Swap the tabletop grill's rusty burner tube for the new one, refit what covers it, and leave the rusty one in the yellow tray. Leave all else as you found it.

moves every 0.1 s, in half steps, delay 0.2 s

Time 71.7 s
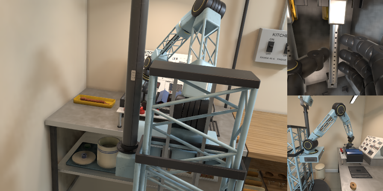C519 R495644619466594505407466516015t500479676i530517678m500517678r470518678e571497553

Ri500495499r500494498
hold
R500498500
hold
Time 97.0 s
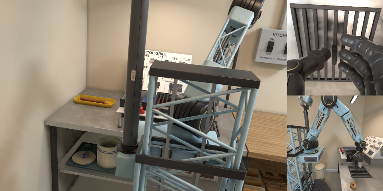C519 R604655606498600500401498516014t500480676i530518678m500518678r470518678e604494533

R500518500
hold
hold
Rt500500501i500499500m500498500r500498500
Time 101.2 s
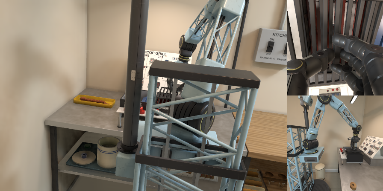C519 R546612615487599502402487516005t500488675i530503676m500517680r470502677e582479521

R381494517i500498500m500470485r500497499
R382496516
R390496514
R404498512501498503500
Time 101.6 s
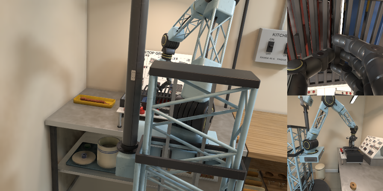C519 R525612618487599502402487516005t500488675i530503676m500517680r470502677e574481529

R428502509
R452504506i500498499m500469484r500498499
R474508502
R490512500
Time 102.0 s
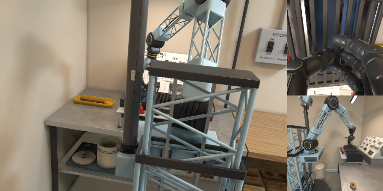C519 R507614620487599502402486515005t500488675i530503676m500517680r470502677e568484536

R500510500
hold
hold
Rt500524488m500468483
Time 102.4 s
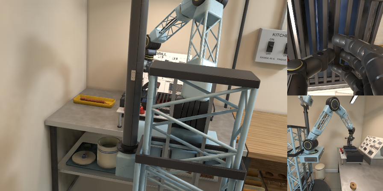C519 R505617621486599502402486515005t500488675i530503676m500516680r470502677e568485538

hold
R500494500
R501500498496500502500
R501506498493500503500
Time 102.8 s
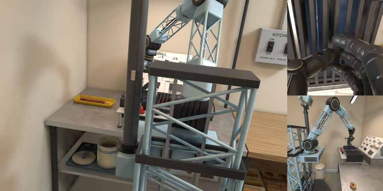C519 R505617621486599502402486515005t500488675i530503676m500517680r470502677e568485538

R501512498493500503500
R500512500
R496508502i500499500r500499500
R497504505502500501500
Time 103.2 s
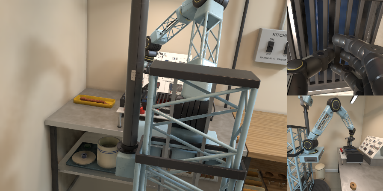C519 R505619620485599499402485515005t500488675i530503676m500517680r470502677e569488541

R498504503505500503500
R501508498507500505500
R502510497507500505500
R503510495505500506500
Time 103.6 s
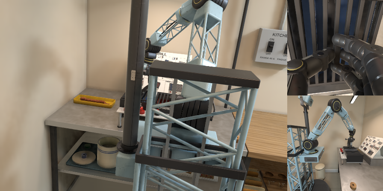C519 R504622621483599501403483515005t500488675i530503677m500517680r470502677e569488541

hold
hold
hold
R500494500
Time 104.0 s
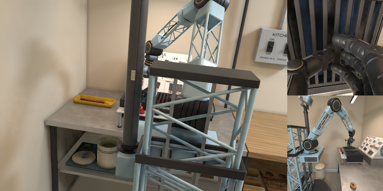C519 R505624621481598503403480514005t500488675i530503677m500517680r470503677e571488541

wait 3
R500500500t500520490i500499500m500475489r500499500
Rt500509496i500499500m500488495r500499500
Rt500499500i500501500m500500501r500501500
Rm500501500
Rt500499500i500501500r500501500
Rt500499500i500502500m500500499r500502500
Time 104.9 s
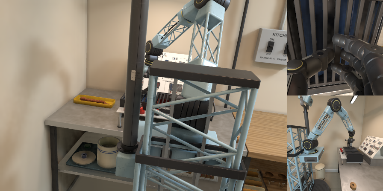C519 R504624621481598503403480514009t500487675i530504677m500519680r470503677e571488541

Rt500497500i500504500m500501499r500504500
Rt500493500i500510500m500504498r500510500
Rt500487501i500515501m500507498r500519501
Rt500480501i500519501m500508498r500523501
Rt500475502i500524502m500509500r500527501
Rt500473501i500527501m500509500r500521500
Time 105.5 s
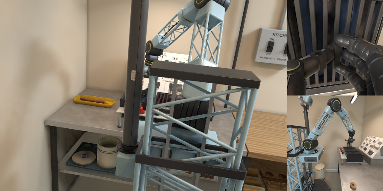C519 R504624621481598503403480514021t500481674i530515676m500525678r470518677e571488541

Ri500514501m500508500r500510501
Rt500489501i500504501m500505500r500501501
Rt500492502i500497501m500501500
Rm500499500
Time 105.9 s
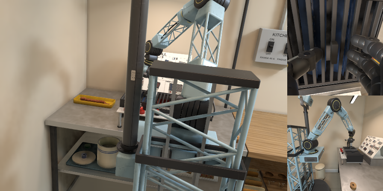C519 R504623621481598503403480514048t500463674i530536678m500534678r470536678e570488541

Ri500498500
Rt500493503m500499500
hold
hold
Rt500492502
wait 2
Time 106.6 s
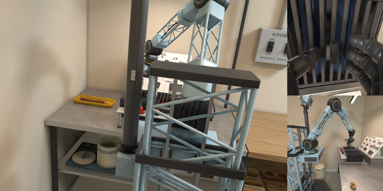C519 R504623621481598503403481514046t500464676i530533678m500533678r470533678e570488541

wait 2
R504498498
R504484498t500491502
R502456497500498500500
R502424497501498498500
R497400486500500493500t500504499
R494390474497500486500t500507499
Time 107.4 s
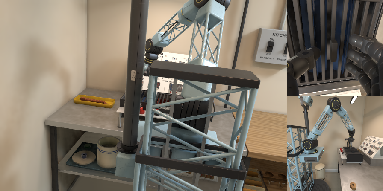C519 R504615620481598503403481514053t500457677i530533678m500533678r470533678e570485536

R490398462495500479500t500508499
R490412459495500475500t500505499
R491438464496500478500
R494458474496500485500
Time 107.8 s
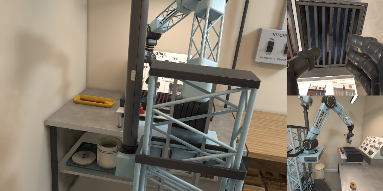C519 R503595614493600502401493514047t500463676i530533678m500533678r470533678e563477523

R498480489
R501492496498500496500
hold
R500502500
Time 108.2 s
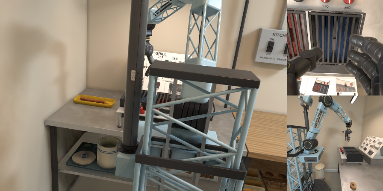C519 R503590611499600501401499514046t500464676i530533678m500533678r470533678e560476520

hold
hold
hold
hold
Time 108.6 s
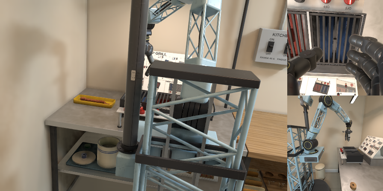C519 R503590611500600500401500514046t500464676i530533678m500533678r470533678e560476520

hold
hold
hold
hold
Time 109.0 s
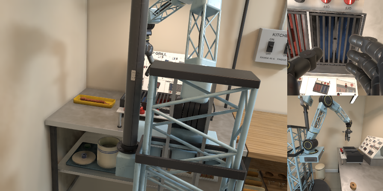C519 R503590611500600500401500514046t500464676i530533678m500533678r470533678e560476520

hold
hold
hold
hold
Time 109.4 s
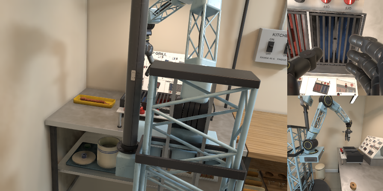C519 R503590611500600500401500514046t500464676i530533678m500533678r470533678e560476520

done
